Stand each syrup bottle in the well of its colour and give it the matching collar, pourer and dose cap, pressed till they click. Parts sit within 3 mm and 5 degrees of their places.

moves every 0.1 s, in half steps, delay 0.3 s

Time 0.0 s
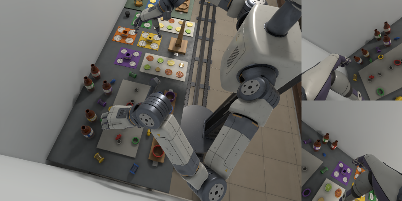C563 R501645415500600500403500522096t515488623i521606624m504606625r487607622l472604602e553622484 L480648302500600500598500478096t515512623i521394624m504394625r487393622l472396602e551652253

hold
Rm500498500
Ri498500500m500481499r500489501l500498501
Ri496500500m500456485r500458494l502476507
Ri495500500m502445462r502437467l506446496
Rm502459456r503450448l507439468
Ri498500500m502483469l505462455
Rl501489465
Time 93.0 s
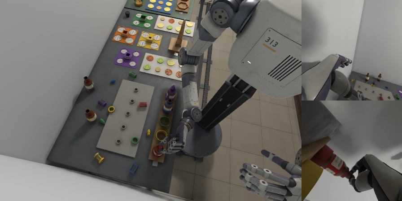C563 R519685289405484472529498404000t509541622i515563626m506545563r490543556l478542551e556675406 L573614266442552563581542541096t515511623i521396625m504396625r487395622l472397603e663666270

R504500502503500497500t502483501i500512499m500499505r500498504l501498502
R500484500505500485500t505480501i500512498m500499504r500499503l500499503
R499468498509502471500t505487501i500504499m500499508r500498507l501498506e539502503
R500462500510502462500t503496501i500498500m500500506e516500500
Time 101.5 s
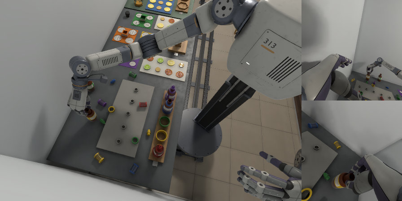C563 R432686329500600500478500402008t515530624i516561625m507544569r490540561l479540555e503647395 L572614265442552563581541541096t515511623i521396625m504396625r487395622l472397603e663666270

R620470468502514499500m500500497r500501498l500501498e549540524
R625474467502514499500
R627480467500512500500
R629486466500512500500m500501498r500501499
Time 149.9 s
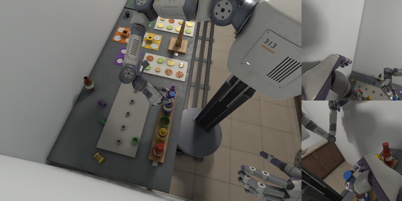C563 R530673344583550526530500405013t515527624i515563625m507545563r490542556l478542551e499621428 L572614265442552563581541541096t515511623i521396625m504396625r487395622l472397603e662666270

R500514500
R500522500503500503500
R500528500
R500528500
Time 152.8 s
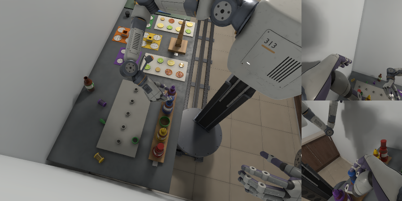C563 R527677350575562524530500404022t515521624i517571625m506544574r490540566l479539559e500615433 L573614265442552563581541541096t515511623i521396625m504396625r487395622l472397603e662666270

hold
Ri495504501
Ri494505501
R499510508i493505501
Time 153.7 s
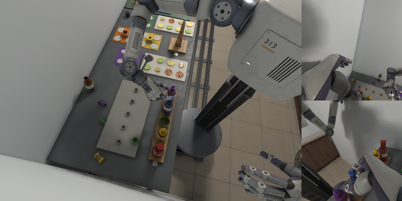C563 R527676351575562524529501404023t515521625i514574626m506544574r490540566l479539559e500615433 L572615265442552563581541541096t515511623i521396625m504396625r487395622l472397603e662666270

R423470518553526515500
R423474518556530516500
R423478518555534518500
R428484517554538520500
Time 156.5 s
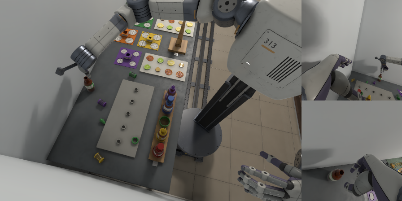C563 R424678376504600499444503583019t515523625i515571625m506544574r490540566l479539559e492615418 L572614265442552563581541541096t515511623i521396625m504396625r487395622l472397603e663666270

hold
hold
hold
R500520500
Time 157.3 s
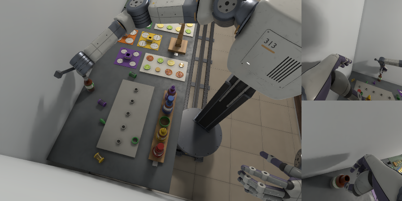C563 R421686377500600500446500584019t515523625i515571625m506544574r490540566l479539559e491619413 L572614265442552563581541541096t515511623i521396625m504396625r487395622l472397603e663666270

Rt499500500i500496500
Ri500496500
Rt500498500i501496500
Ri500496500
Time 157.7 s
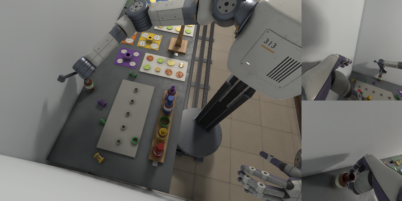C563 R421692377501600500446500584011t515529625i515566625m506544574r490540566l479539559e492622412 L572614265442552563581541541096t515511623i521396625m504396625r487395622l472397603e663666270

Ri500496500
Ri500495500
Rt500504499i500498499
Rt500510498i501494498m500500499r500500499l500500499
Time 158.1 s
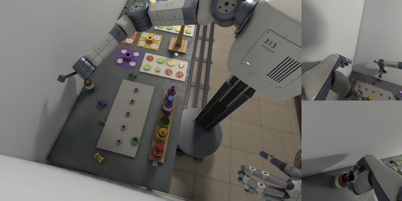C563 R421692377500600500446500584011t515527625i515561626m506544574r490540566l479539559e492622412 L572614265442552563581541541096t515511623i521396625m504396625r487395622l472397603e663666270

R500502500498500501500t501515496i502490496m500500497r500500497l501500497
Rt501515496i502488496
Rm500500497r500500497
R500500500i502488496m500500497r500500497l500500498
Rm500500497l500500498
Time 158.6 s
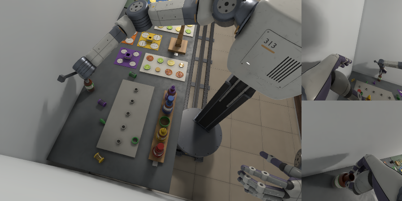C563 R421692377500600500446500584009t515529624i516560625m506544573r491540565l479539558e492622412 L572614265442552563581541541096t515511623i521396625m504396625r487395622l472397603e663666270

R500496500m500500497r499500497l500500498
R503474500m500500497r499500497l500501498
R506450498
R519442492500498500500m500500497r500501498l500501498
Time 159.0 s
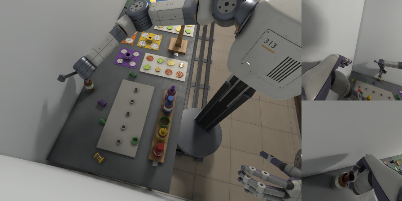C563 R421692377500600499446500584008t515529624i516560625m506544569r491540561l479540555e492622412 L572614265442552563581541541096t515511623i521396625m504396625r487395622l472397603e663666270

R537450482500492500500
R564462467500482500500e505474533
R586470456500472500500m500501498r500501499l500501499e508470540
R605474450502460499500
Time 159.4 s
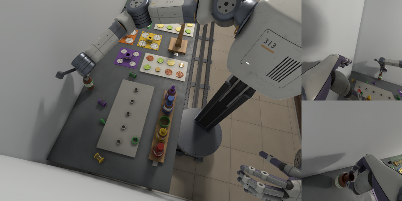C563 R422684376500600499446500584008t515529624i516560625m507544566r490540558l478541553e492619415 L572614265442552563581541541096t515511623i521396625m504396625r487395622l472397603e663666270

R612474446502452499500
R615478444502450499500r500501499
R615482444499450498500
R617486439499448498500
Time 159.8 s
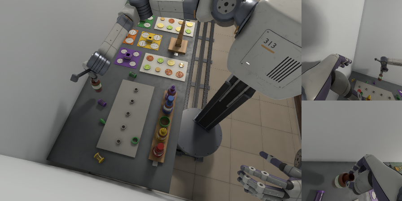C563 R438678368499600500432500573009t515529624i516560625m507545563r490541557l478542552e493613423 L572614265442552563581541541096t515511623i521396625m504396625r487395622l472397603e663666270

R617488442502448499500
R618492441502448499500
R615494441500450497500e496520483
R615496441499450498500e493526474
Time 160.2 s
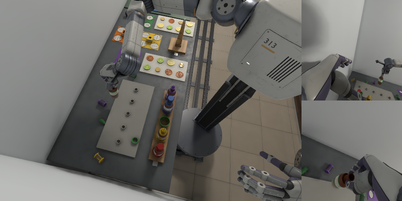C563 R462674357499600500410500544009t515529624i516560625m507545563r490542556l478542551e495611427 L572614265442552563581541541096t515511623i521396625m504396625r487395622l472397603e663666270

R615498441500450500500e491534465
R617502442502450499500
R615506441500450497500
R614512442500452497500t503513497r499501499
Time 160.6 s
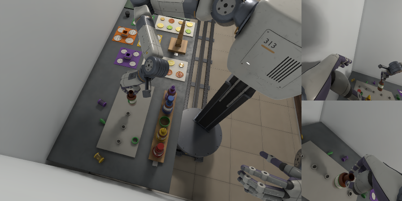C563 R486672345500600500401500510009t515529624i516560625m507545563r490542556l478542551e495615424 L572614265442552563581541541096t515511623i521396625m504396625r487395622l472397603e662666270

R609514446500458500500
R594514453500470500500e508558427
R574512463500482500500e509548434
R546518477e509534458
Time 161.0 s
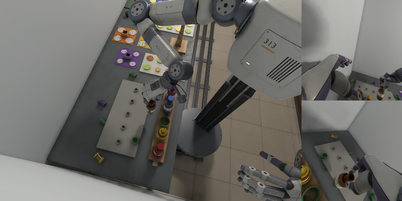C563 R509674334500600501403500475009t515529624i516560625m507545563r490542556l478542551e494626413 L572614265442552563581541541096t515511623i521396625m504396625r487395622l472397603e662666270

R525524489
R509518498499500498500
hold
hold
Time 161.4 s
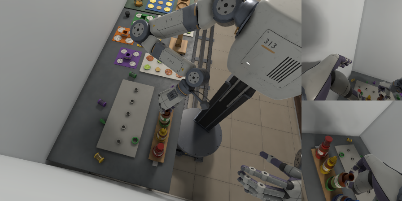C563 R525677326499600501408500461009t517529625i516560625m507545563r489543556l478542551e496636400 L572615264442552563581541541096t515511623i521396625m504396625r487395622l472397603e663666270

Rt500513496
hold
R499500498
R499504498501500502500
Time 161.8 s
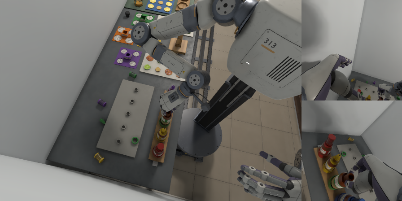C563 R526679326500600500408500461009t517529625i516560625m507545563r489543556l478542551e497637400 L572614265442552563581541541096t515511623i521396625m504396625r487395622l472397603e663666270

R499510498
R502514499
R500512500498500501500
hold
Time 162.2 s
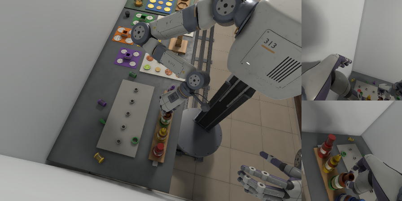C563 R526680326500600501408500461009t516529624i516560625m507545563r489543556l478542551e497638400 L572614265442552563581541541096t515511623i521396625m504396625r487395622l472397603e663666270

hold
hold
R500510500
R500522500
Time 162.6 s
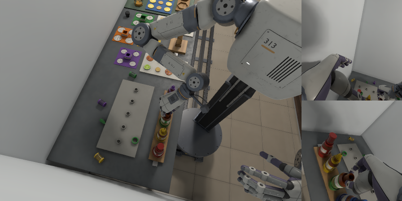C563 R526682326499600500408499461009t516529624i516560625m507545563r489543556l478542551e498638400 L572614265442552563581541541096t515511623i521396625m504396625r487395622l472397603e663666270

R500528500
R500524500t501510498i501490497
R500516500t500503499i500497499
R502506499t500499500i500501500
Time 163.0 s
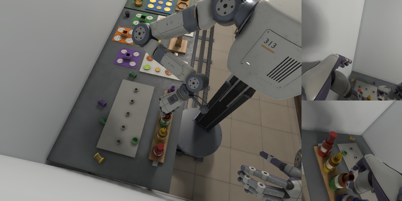C563 R526684326499600500408499461009t516529624i516560625m507545563r489543556l478542551e498639401 L572614265442552563581541541096t515511623i521396625m504396625r487395622l472397603e663666270

R502500499t500497500i500503500
Rt500495500i500505500
Rt500494500i500508500m500498503r500498504l501498503
Rt500498500m500499504r500499504l500499503
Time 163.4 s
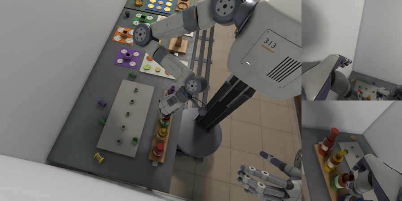C563 R526688325499600500408499461011t515528624i516561625m507545563r489543556l478542551e499640402 L572614265442552563581541541096t515511623i521396625m504396625r487395622l472397603e663666270

Rm500499509r500498507l501498505
R497488500i499501500m500499507l500499503
R496466498m500500506r500500504l500500503
R488456492500496500500t500493500i500507500r500500502l500500502e484478493
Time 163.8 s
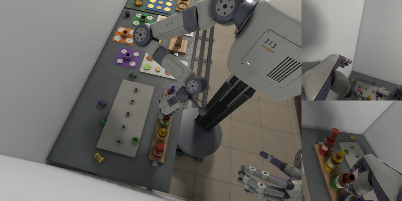C563 R526688325499600500408499461019t515523624i516569625m507544565r490541559l478540553e499640401 L572614265442552563581541541096t515511623i521396625m504396625r487395622l472397603e663666270

R476468484502490499500i500507500r500500502
R453486469500480500500l501500501
R430508455499468498500r500500502l501500501
R409526443499458498500m500500501
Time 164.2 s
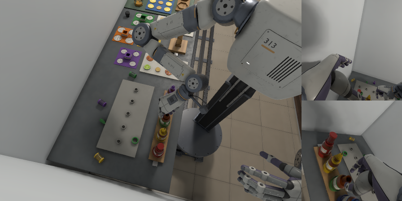C563 R525683325499600500408499460020t515522625i515572626m507543573r490541564l478540558e498638401 L572614265442552563581541541096t515511623i521396625m504396625r487395622l472397603e663666270

R400540438499450498500
R398550437499448498500l500500501e487466509
R404556440499448498500e486474493
R419556448497456500500
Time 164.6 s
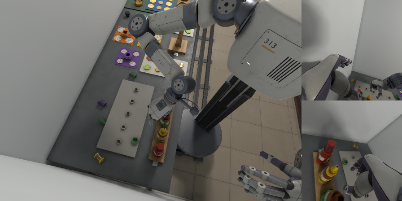C563 R512683316499600501418500442029t515517624i515577625m507543574r490540566l479539559e494630404 L572614265442552563581541541096t515511623i521396625m504396625r487395622l472397603e663666270

R440556464497464500500
R465554477498476501500
R484554490498486501500
R496542495
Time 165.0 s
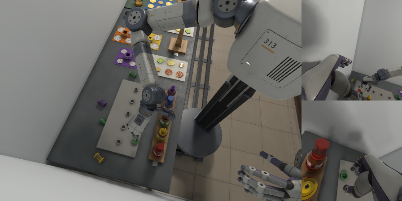C563 R494694304500600501443501418029t515516624i515577625m507543574r490541566l478539560e491625404 L572614265442552563581541541096t515511623i521396625m504396625r487395622l472397603e663666270

R498522501
hold
R500500500
hold
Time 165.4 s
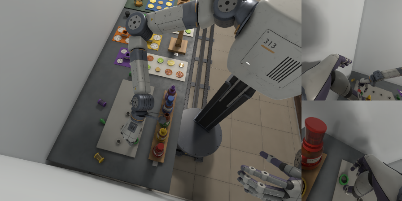C563 R489704301500600500453500412029t515516624i515577625m507543574r490541566l478539560e492628401 L572614265442552563581541541096t515511623i521396625m504396625r487395622l472397603e662666270

R500504500
R500518500
R502534499t500505500i500495500
R502538499
R500530500t500505500i500495500
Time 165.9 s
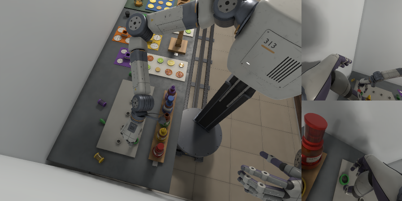C563 R489705301500600500453500412029t515516624i515577625m507543574r490541566l478539560e492628401 L572614265442552563581541541096t515511623i521396625m504396625r487395622l472397603e662666270

R498518501t500504500i500495500
Rt500504500i500495500
Rt500504500i500495500
Rt500501500i500498500
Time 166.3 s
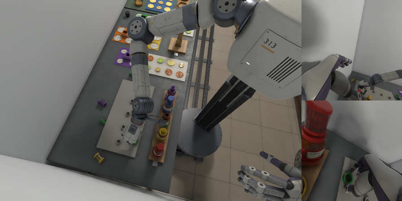C563 R489711301500600500453500412022t515521625i515572626m507543574r490541566l478539560e493632400 L572614265442552563581541541096t515511623i521396625m504396625r487395622l472397603e662666270

Rt500505499i501494499m500500499r500500499l501500499
Rt500510497i501489497m500500497r500500497l501500497
Rt501513496i502486496
R501488502t501512497m500500497r500500497l501500497
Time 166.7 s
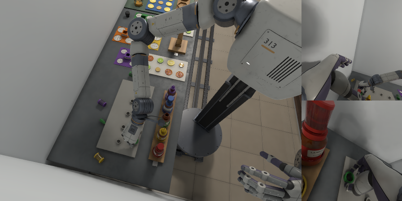C563 R489712301500600500453500412019t515523625i515570626m507543574r490541566l478539560e494632399 L572614265442552563581541541096t515511623i521396625m504396625r487395622l472397603e662666270

R504462502t501514497m500500497r500500497l501500498
R515440508500506500500m500500497l501500498
R534430521500514500500m500500497r500500497l500500498e494474526
R554428535502522499500e498480531
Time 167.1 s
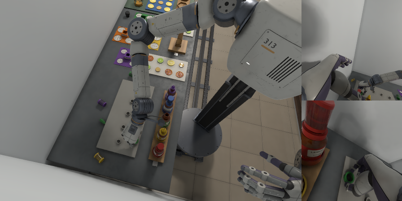C563 R489712301500600500453500412017t516524624i516568625m507544571r490540563l479540557e493632400 L572614265442552563581541541096t515511623i521396625m504396625r487395622l472397603e662666270

R566422543500528500500i501487497m500500497r500501497l500500498e499482530
R580422550500532500500
R585426553502534499500m500500497r500501497l500501498
R588438556502534499500
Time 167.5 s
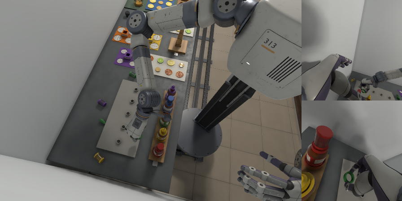C563 R495698305500600500446500416016t516524624i516568625m507544568r490540560l479540554e492627405 L572614265442552563581541541096t515511623i521396625m504396625r487395622l472397603e663666270

R588448556503532500500
R582464553503526500500t500513497m500501498r500501499l500501499
R568480542502518499500
R546500529502510499500e508520488
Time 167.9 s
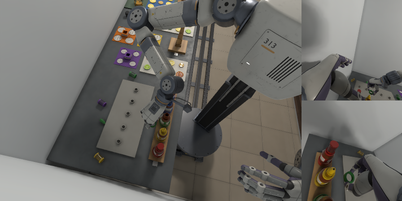C563 R511683316500600499428499431016t516525624i515568625m507544564r490541557l478540552e493626409 L572614265442552563581541541096t515511623i521396625m504396625r487395622l472397603e662666270

R527516516e505514493
R514518507
hold
hold
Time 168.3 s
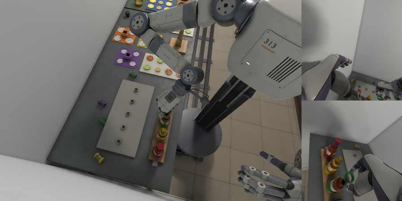C563 R525678325500600500419500442017t515525624i515568625m507545563r490542556l478541551e495632407 L572614265442552563581541541096t515511623i521396625m504396625r487395622l472397603e662666270

hold
R497500500498500494500
R496502498494500490500
R494504500495500491500
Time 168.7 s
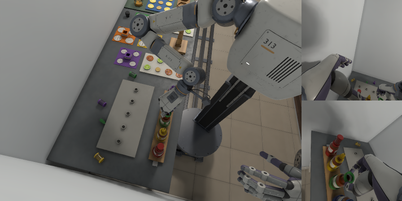C563 R527680326500600500418500442017t515525624i515568625m507545563r490542556l478541551e496633407 L572614265442552563581541541096t515511623i521396625m504396625r487395622l472397603e662666270

R498508501
R500512500499500498500
R502516499
hold
